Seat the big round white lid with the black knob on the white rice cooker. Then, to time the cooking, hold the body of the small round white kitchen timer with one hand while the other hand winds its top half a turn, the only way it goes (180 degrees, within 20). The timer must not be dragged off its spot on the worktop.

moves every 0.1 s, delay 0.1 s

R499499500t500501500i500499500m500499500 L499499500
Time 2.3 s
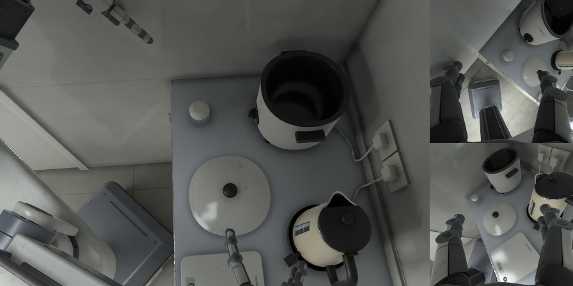C568 R520665262519557580587528459126t500425646i512574647m488574647e486636224 L448662394546589501561469427126t500575645i512426647m488426647e403619378

R498502502t500509500i500491500m500491500
R497507506t500512500i500488500m500488500
R495516512498497499500t500511500i500489500m500489500
R493526519496494497500t500508499i500490499m500490499
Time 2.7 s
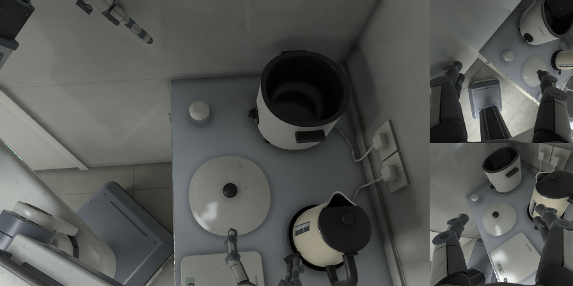C568 R519667264519557580587528459112t500435646i512564647m488564647e485638225 L448662394546589501561469427126t500575645i512426647m488426647e403619378

R491535525494490496500t500507500i500489500m500489500
R490540530492487494500t500506500i500489500m500489500
R490542531491485494500t500506500i500488500m500488500
R490543531490484494500t500507500i500489500m500489500
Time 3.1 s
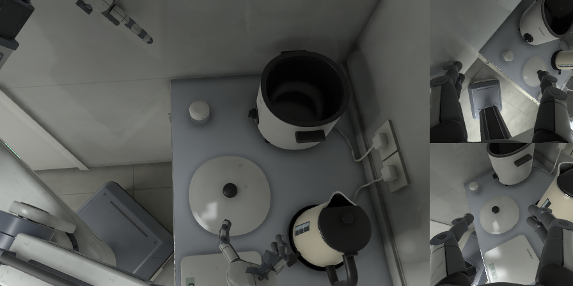C568 R516682274511563577594518471092t500443646i512552647m488552647e485646233 L448662394546589501561469427126t500575645i512426647m488426647e403618378

R490543531490484494500t500507500i500490500m500490500
R489543532491485493500t500508500i500495500m500495500
R490543532491485493500t500509500i500497500m500497500
R490543532490485494500t500509500
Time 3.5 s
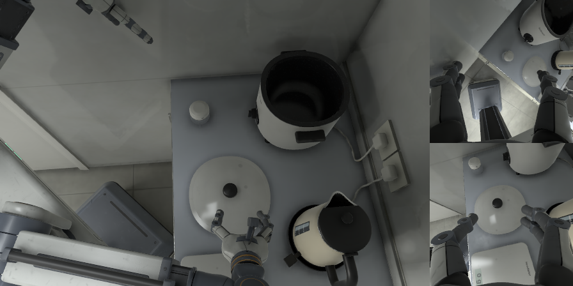C568 R512701287501572569599507490074t500451646i512542647m488542647e486656247 L448662394546589501561469427126t500575645i512426647m488426647e403618378

R492541531491487495500t500504500i500493499m500493499
R493538528494490496500t500500499i500499500m500499500
R495529522497494497500t500504500i500497500m500497500
R497519515t500502500i500502500m500502500
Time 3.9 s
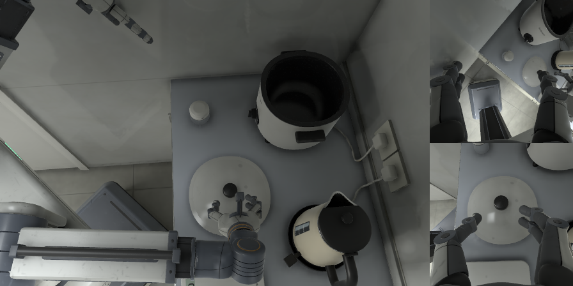C568 R509716297495579561600501506064t500457646i512538646m488538646e487666260 L448662395546589501561469427126t500575645i512426647m488426647e403618378

R498510508
R499503503i500502500m500502500
hold
hold
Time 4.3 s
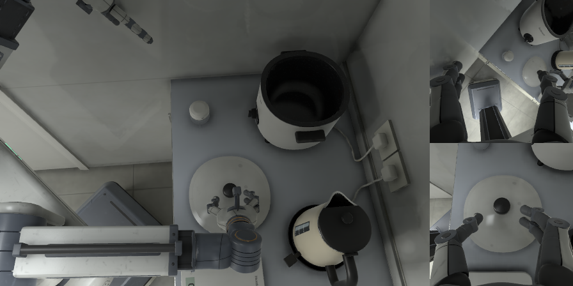C568 R508722302495579561600500508064t500459646i512540646m488540646e486670264 L448662395546589501561469427126t500575645i512426647m488426647e403618378

hold
hold
hold
R499498500
hold
R499498499
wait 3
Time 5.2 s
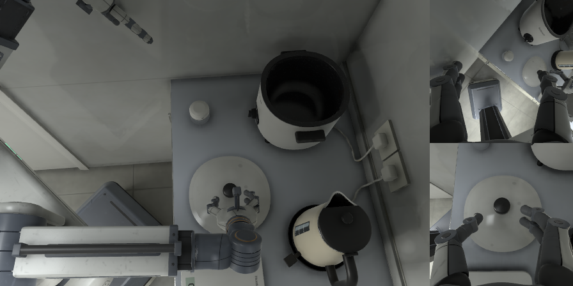C568 R508721301495579561600500508064t500459646i512540647m488540647e486670264 L448662394546589501561469427126t500575645i512426647m488426647e403619378

R499504504
R499511509t500505500i500496500m500496500
R498519515499500500500t500503500i500497500m500497500
R497523518t500506499i500495499m500495499
R497521516t500503500i500497500m500497500
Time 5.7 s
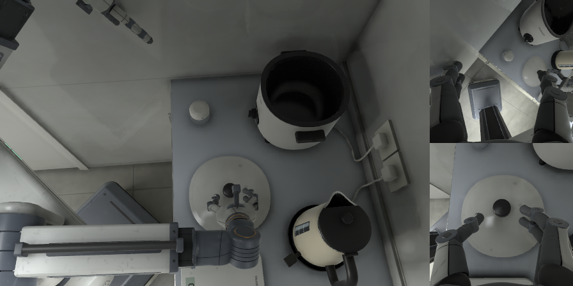C568 R508725305495580560600500508060t500461646i512538647m488538647e486673267 L448662394546589501561469427126t500575645i512426647m488426647e403619378

R498514512t500508499i500494500m500494500
R499506506t500516497i500488499m500488499
Rt500499500i500499500m500499500
Rt500495501
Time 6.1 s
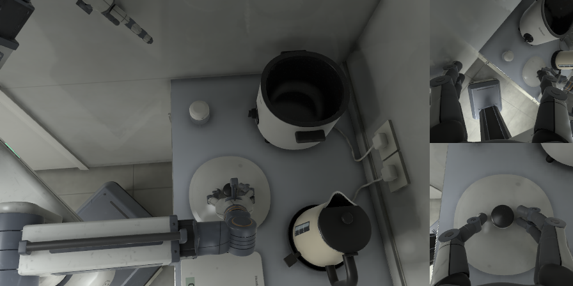C568 R507732310495580560600500508046t500469645i512532646m488532646e486678271 L448662395546589501561469427126t500575645i512426647m488426647e403618378

Rt500498501i500500501m500500501
Rt500513498i500491499m500491499
Rt500525493i500482496m500482496
Rt500504500i500495500m500495500
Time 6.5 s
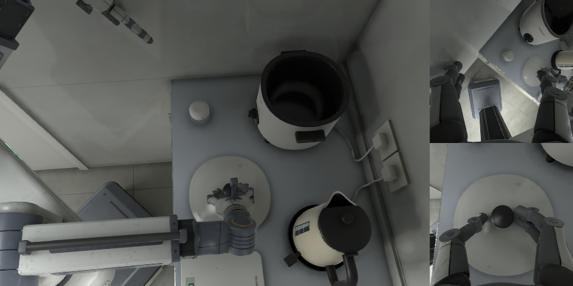C568 R507732310495580560600500508043t500470645i512530647m488530647e486678271 L448662395546589501561469427126t500575645i512426647m488426647e403619378

Rt500504499i500495499m500496499
Rt500514496i500488497m500488497
Rt500525490i500480494m500480494
Rt500525490i500480494m500480494
Rt500526490i500479494m500479494
Rt500525490
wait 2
R499494500
R500487500
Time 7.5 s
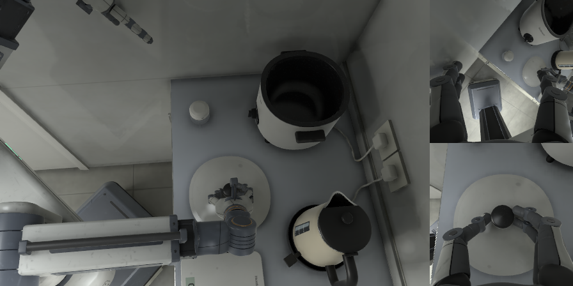C568 R507732310495580560600500508035t500475644i512527646m488527646e486678271 L448662394546589501561469427126t500575645i512426647m488426647e403619378

R500475501
R501464501
R502452502
R503445504
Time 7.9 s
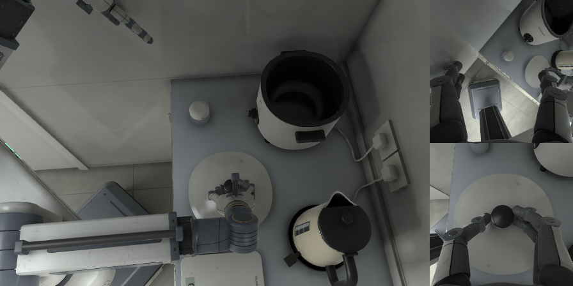C568 R508722310495580560600500508035t500475644i512527646m488527646e486672271 L448662395546589501561469427126t500575645i512426647m488426647e403618378

R504441506500502500500
R505441508501503500500
R507442509501504500500
R509443512501504500500
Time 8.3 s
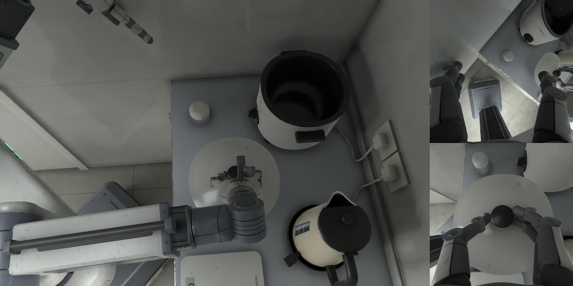C568 R510699313497580560600500505035t500475644i512527646m488527646e487655273 L448662395546589501561469427126t500575645i512426647m488426647e403618378

R514448519500504500500
R520454526500504500500
R526464533501504500500
R531474538501504499500
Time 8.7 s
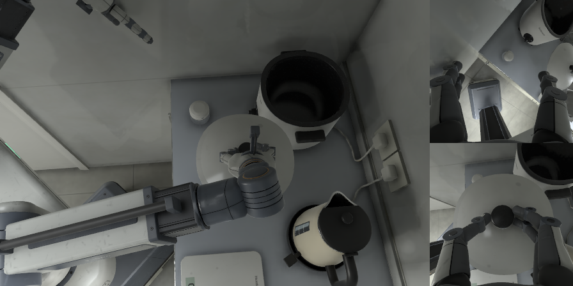C568 R517680321500580559600500499035t500475644i512527646m488527646e491638279 L448662395546589501561469427126t500575645i512426647m488426647e403619378

R534486542501504499500
R535494543501504499500
R535500543501504500500
R535502543500504500500
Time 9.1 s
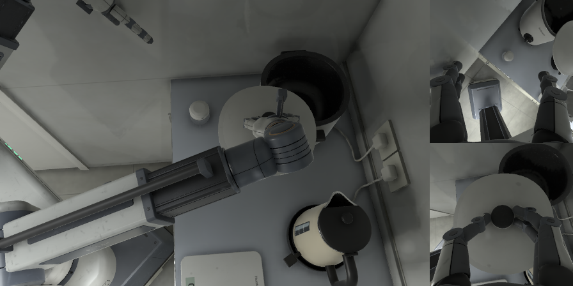C568 R531675339503580560600500494035t500475644i512527646m488527646e504633292 L448662395546589501561469427126t500575645i512426647m488426647e403618378

R535504543500504499500
R534505542500504499500
R529507536
R524507530
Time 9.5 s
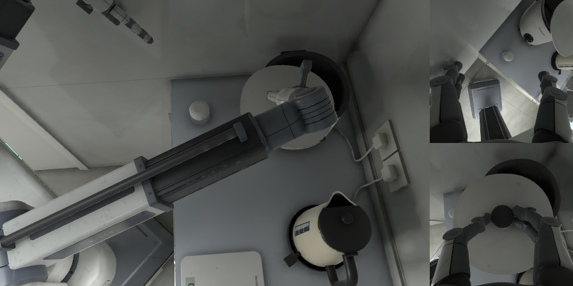C568 R545678356506580559599500489035t500475644i512527646m488527646e517634308 L448662395546589501561469427126t500575645i512426647m488426647e403618378

R516505520501501499500
R509502512
R504499504
hold
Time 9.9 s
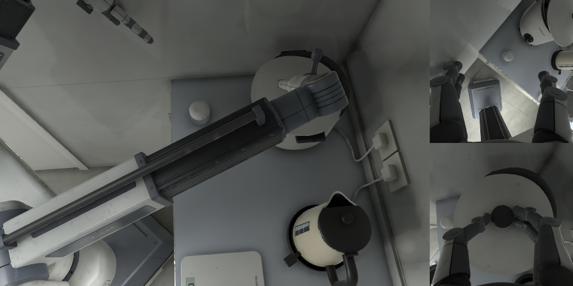C568 R552681364507580560599500488035t500475644i512527646m488527646e524636317 L448662395546589501561469427126t500575645i512426647m488426647e403618378

hold
hold
R498497499
hold
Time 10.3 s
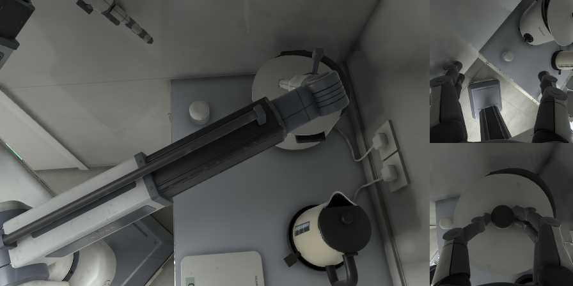C568 R552681364507580560599500488035t500475644i512527646m488527646e525636317 L448662395546589501561469427126t500575645i512426647m488426647e403619378

R497497499
hold
hold
hold
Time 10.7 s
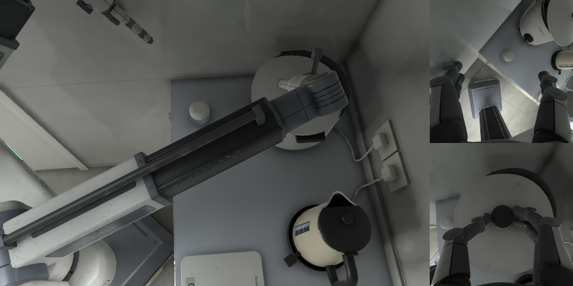C568 R551681364507580560599500488035t500475644i512527646m488527646e524636317 L448662395546589501561469427126t500575645i512426647m488426647e403619378

R502497502
R505497506
R511498514499501500500
R515500519498502500500
R514502518
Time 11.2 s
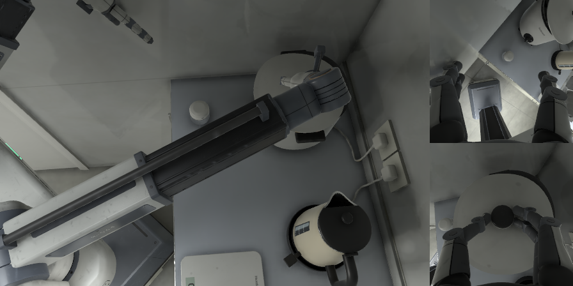C568 R554681367507580559599500488035t500475644i512527646m488527646e527636320 L448662395546589501561469427126t500575645i512426647m488426647e403619378

R511504513
R505506506
R501507502
R499507500
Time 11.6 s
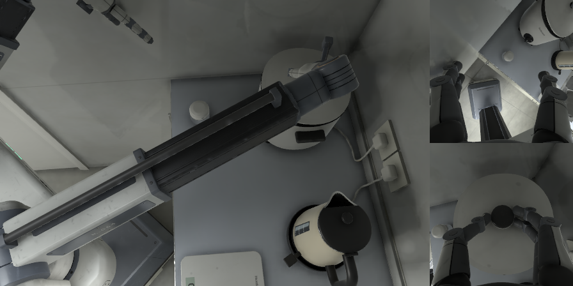C568 R559683373508581558599500486035t500475644i512527646m488527646e532638326 L448662395546589501561469427126t500575645i512426647m488426647e403618378

R499505499
hold
hold
R499499499
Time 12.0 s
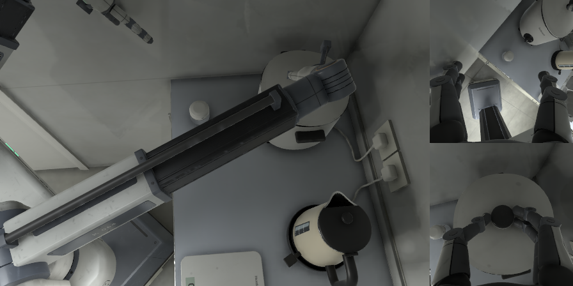C568 R559686373508581558599500486035t500475644i512527646m488527646e532640326 L448662395546589501561469427126t500575645i512426647m488426647e403618378

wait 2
R499499500t500513496i500489497m500489497
R499498500t500499500i500499500m500499500
Rt500498500i500501500m500501500
Rt500498500i500503500m500503500
Rt500497500i500504500m500504500
Rt500492500i500508500m500508500
Rt500482500i500515500m500516500
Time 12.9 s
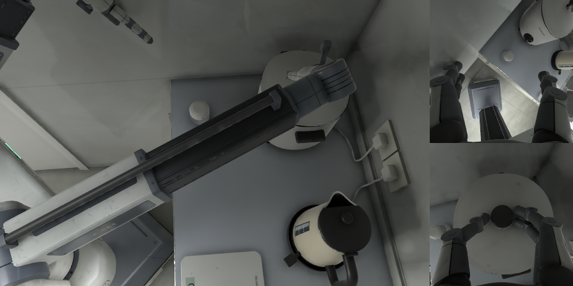C568 R559686373508581558599500486041t500471645i512530647m488530646e532640326 L448662395546589501561469427126t500575645i512426647m488426647e403619378

Rt500480501i500517500m500518500
hold
R500498500
hold
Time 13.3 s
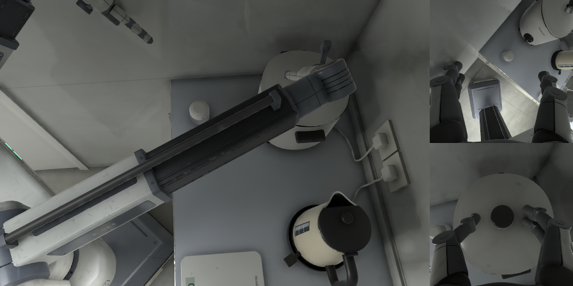C568 R559686373508581558599500486076t500452646i512546647m488546647e532640326 L448662395546589501561469427126t500575645i512426647m488426647e403619378

hold
Ri500501500
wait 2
R498493497 L501502494t500491500i500509500m500509500
R495487494 L504508488t500488500i500512500m500512500
R487479488501499500500 L510518478t500489500i500512500m500512500
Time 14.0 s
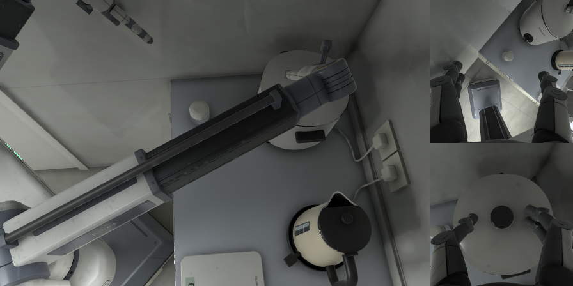C568 R559686373508581558599500486082t500450646i512549647m488549646e532640326 L448662394546589501561469427126t500574646i512428647m488428647e403619378

R476475483502498500500 L516527472t500491499i500511499m500511499
R464478478505496501500 L523535470t500493500i500511500m500511500
R455484476509493502500 L527540473500501501500t500494500i500511500m500511500
R450492476512490503500 L531543480501503505500t500494500i500505500m500505500
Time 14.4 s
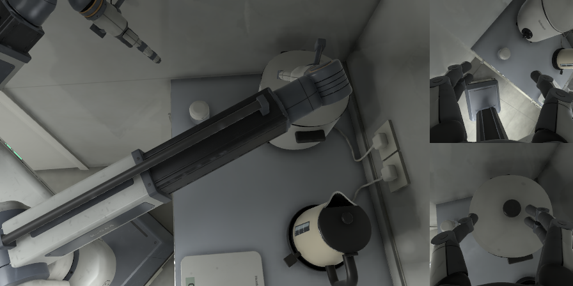C568 R551677367507579561599500489082t500450646i512549647m488549646e524634319 L454673384546589501561469427100t500560646i512443647m488443647e407627369

R449497478513489503500 L534544486501507510500t500493500i500504500m500504500
R449503479513489503500 L537544491502510515500t500498500i500501500m500501500
R450509480513489503500 L538544494503512519500t500497501i500508500m500508500
R452518483514488503500 L538545496503513520500t500500499i500502500m500502500
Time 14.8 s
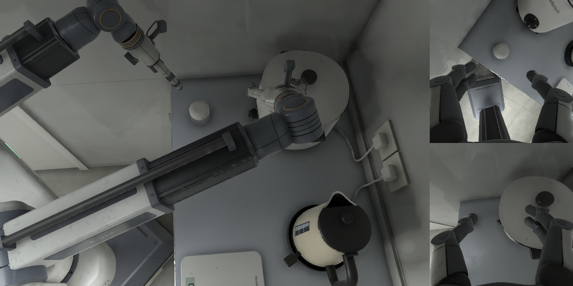C568 R530676358495567574600504503082t500450646i512549647m488549646e511639304 L468691378534594499558478422087t500553646i512449647m488449647e425639366

R455527487514488503500 L536546497503514520500t500496500i500503500m500503500
R461536492513489503500 L530545498502512517500t500486499i500508500m500508500
R467542496513489503500 L523542499502509514500t500498500i500498500m500498500
R474548500513488503500 L513533499501505508500
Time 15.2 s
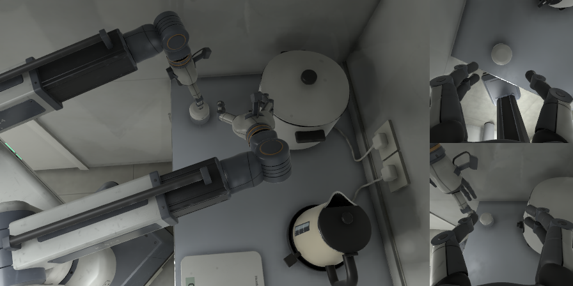C568 R512686353480552583598506519082t500450646i512549647m488549646e500655294 L482710377507600499547496412078t500549646i512454647m488454647e454651367

R479551503513488502500 L506521499501502503500
R483552505513489502500 L500509500
R484552505513489502500 L499502500
R485553507512489502500
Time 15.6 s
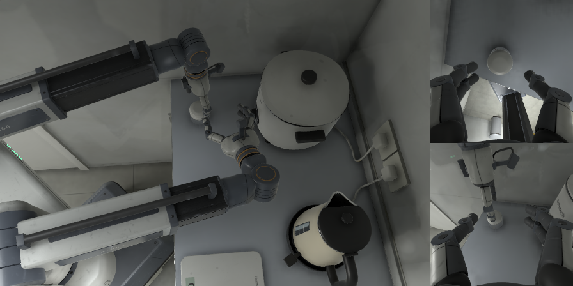C568 R503706354465535587593504536082t500450646i512549647m488549646e501680293 L486721377500600500543500410081t500550646i512452647m488452647e462659367

R485552508511490502500
R485548510507493502500
R487542510504496501500
R491530509
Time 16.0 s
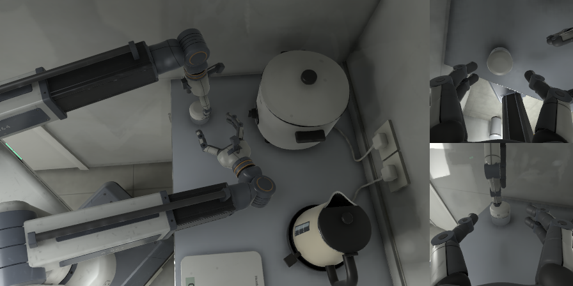C568 R497727357453520586588500548082t500450646i512549647m488549646e504705297 L486721377500600500543500410082t500550646i512451647m488451647e462659367

R494518507
R497507503
R498501501
hold
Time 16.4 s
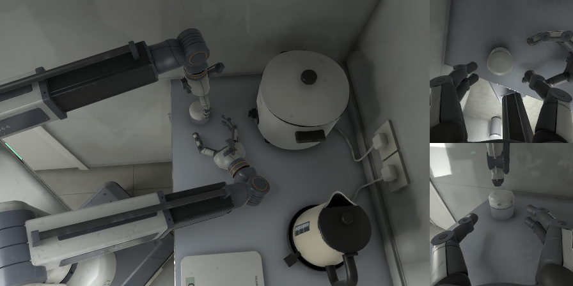C568 R495736360452519586587500549082t500450646i512549647m488549646e503713300 L486721377500600500543500410082t500550646i512451647m488451647e462659367

hold
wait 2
L498497499
hold
hold
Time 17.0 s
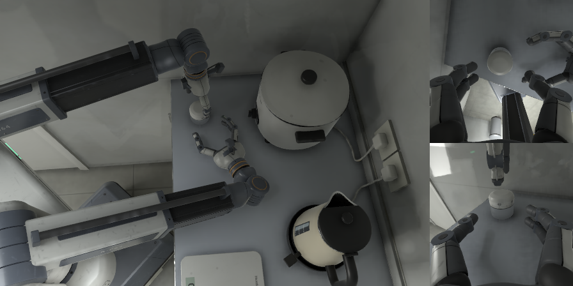C568 R495736360452519586587500549082t500450646i512549647m488549646e503713300 L486721377500600500543500410082t500550646i512451647m488451647e462659367

hold
R497502503
R495505508 L499499500
R490510517 L499502500
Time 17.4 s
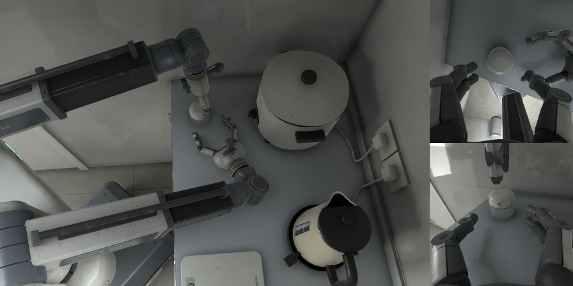C568 R494737361452519586587500549082t500450646i512549647m488549646e503713300 L485720376500600500543500410082t500550646i512451647m488451647e462659367

R486512525 L499507501
R485509527 L498514501
R486505524t500504500i500496500m500496500 L498520501t500497500i500503500m500503500
R489502518t500512500i500488500m500488500 L498521500t500494500i500504500m500504500
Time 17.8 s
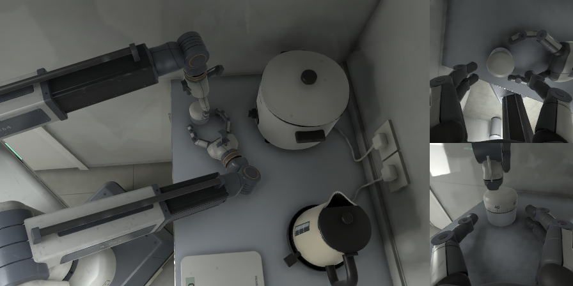C568 R489741370452519585587500549082t500450646i512549647m488549646e499717307 L485725377500600500543500410082t500550646i512451647m488451647e462662367

R492501512m500488500 L499519500t500497500i500503500m500503500
R496500506t500509500i500488500m500488500 L499514500t500497500i500504500m500504500
Rt500503500i500495500m500495500 L499509500
Rt500500499i500499500m500496500 L499504500t500495500i500506500m500506500
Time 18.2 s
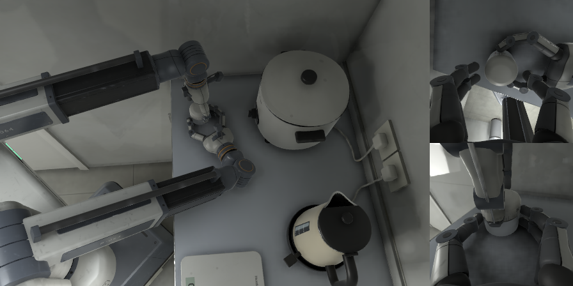C568 R487742375452519586587500549059t500461646i512537647m488537647e497718312 L485732377500600500543500410074t500546646i512455647m488455647e462668367

Rt500510498i500494499m500494499 Lt500499500i500501500m500501500
Rt500521495i500485497m500486497 Lt500494500i500506500m500506500
Rt500529492i500479495m500480495 Lt500497500i500504500m500504500
R499498500t500526493i500480496m500481496 Lt500495500i500505500m500505500
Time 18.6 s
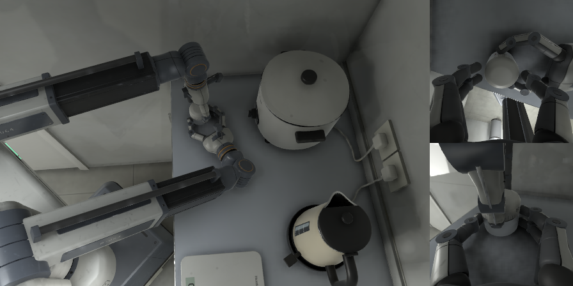C568 R487742375452519586587500549056t500462645i512536646m488535646e497718312 L485733377500600500543500410066t500542646i512459647m488459647e462670367

Rt500525494 Lt500495500i500505500m500505500
Rt500523495i500482497m500482497 Lt500495500i500505500m500505500
Rt500521496i500483497m500484497 Lt500499500i500505500m500505500
Rt500520496i500484497m500485497 Lt500490498i500507499m500507499
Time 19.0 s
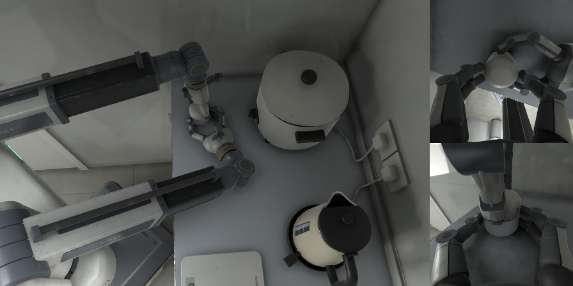C568 R487742375452519586587500549055t500463645i512536646m488535646e497718312 L485733377500600500543500410057t500538646i512464647m488464647e462670367

Rt500519496i500485497 Lt500480495i500514497m500514497
Rt500518497m500486498 Lt500472492i500519495m500519495
Ri500485498 Lt500475493i500518496m500518496
Li500518496m500519496
Lt500478495i500517497m500517497
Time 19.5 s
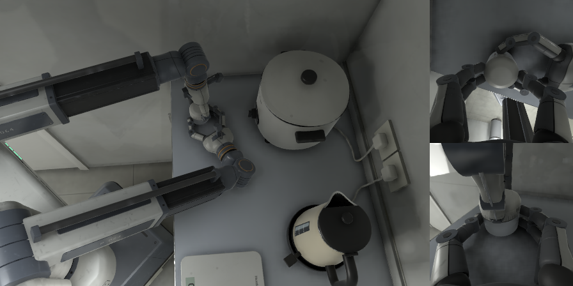C568 R487742375452519586587500549056t500463645i512536647m488535646e497718312 L485733377500600500543500410053t500536645i512466646m488466646e462670367

Ri500486498 Lt500479495i500516497m500516497
Rt500517497m500487498 Lt500480496i500515497m500515497
Lt500481496
L499498499500505500500i500514497m500514497
L499498499500513500500
L499498499500524500500t500482496
L499498500500534499500
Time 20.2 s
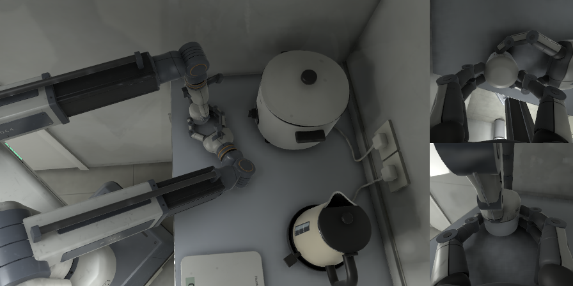C568 R487742375452519586587500549056t500462645i512536647m488535647e497718312 L485733377500600500536500407054t500536645i512466646m488466646e462670367

L499499500500544499500
L499499500500551500500
L499498499501556500500
L499498499501558499500
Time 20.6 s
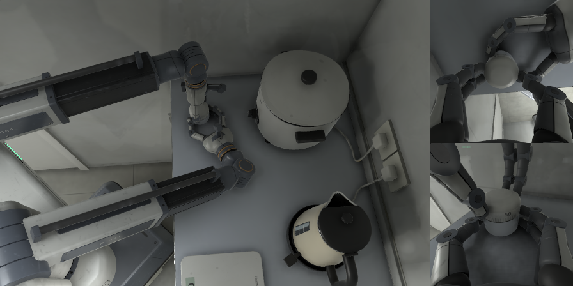C568 R487742375452519586587500549056t500462645i512536647m488535647e496718312 L485733377500600500480500402054t500536645i512466646m488466646e462670368

L499498499500558499500
L499499500500558500500
L499499500501558500500
L499498500501558499500
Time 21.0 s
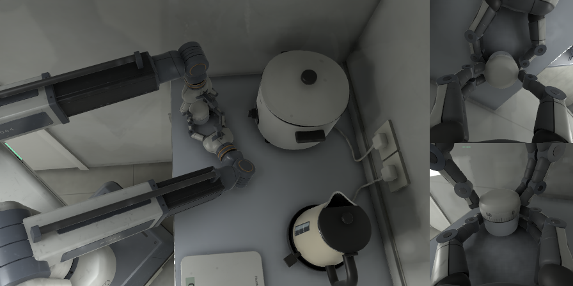C568 R487742375452519586587500549056t500462645i512536647m488535647e496718312 L485733377500600500416500446054t500536645i512466646m488466646e462670368

R499498499500500500500 L499498499500558499500
L499498499500558500500
R499499500 L499498499501558500500
L499498500501558499500
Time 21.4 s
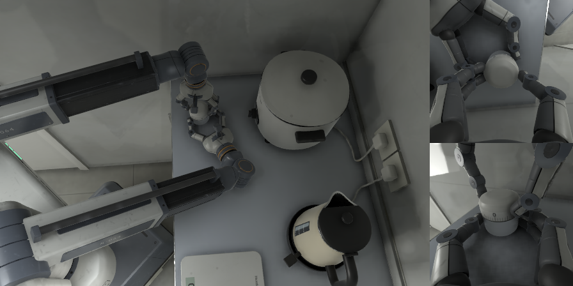C568 R487742375452519586587500548056t500462645i512536647m488535646e496718312 L485733377500600500403500523054t500536645i512466646m488466646e462670368

L499499500500553499500
L499498499500546499500
L499498499500536500500
L499498499500526500500
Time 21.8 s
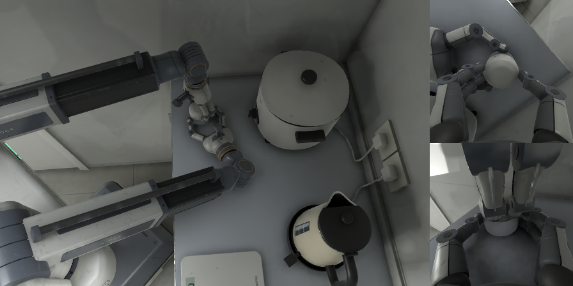C568 R487742375452519586587500548056t500462645i512535647m488535646e496718312 L485733377500600500442500582054t500536645i512466646m488466646e462670368

L500499499500516500500
hold
L499498499
hold
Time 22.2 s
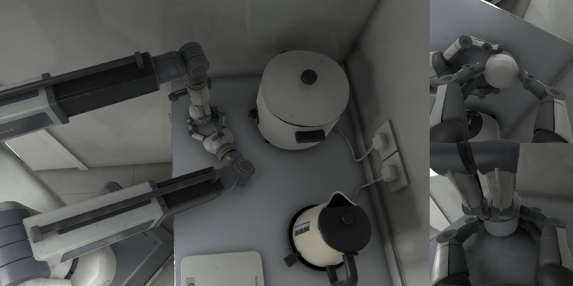C568 R487742375452519586587500548056t500462645i512535647m488535646e496718312 L485733377500600500465500594054t500536645i512466646m488466646e462670367

hold
Rt500508499i500493499m500494499 Lt500490499i500507499m500507499
Rt500500501i500499500m500499500 L499498500t500500499i500500501m500501500
Rt500499500i500502500m500502500 Lt500501500i500498500m500498500
Rt500498500i500503500m500503500 Lt500502500i500497500m500497500
R499498500t500497499i500504500m500504500 Lt500503500i500496499m500496500
